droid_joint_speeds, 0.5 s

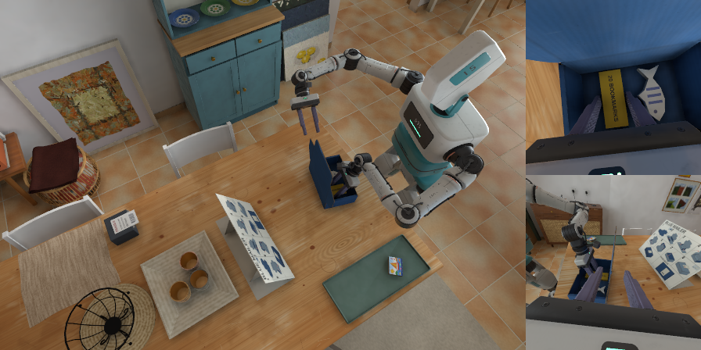R joints 94 46 -91 65 -27 75 -78, 565 -144 276, -1 89 -46, 100 0 -3, 50. L joints 70 24 -87 106 52 -87 82, 477 58 22, 34 1 -94, 1 -100 0, 59. Torso joints 304. Base. Camera 976 694 1429, -10 -49 -86, -97 22 -1

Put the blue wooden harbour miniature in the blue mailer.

[-0.01, 0.00, 0.00, 0.00, 0.00, 0.00, -0.01, 0.61, 0.16, 0.02, 0.10, -0.01, 0.32, -0.08, -0.20, 0.49, 0.004, 0.000, 0.000, 0.000]
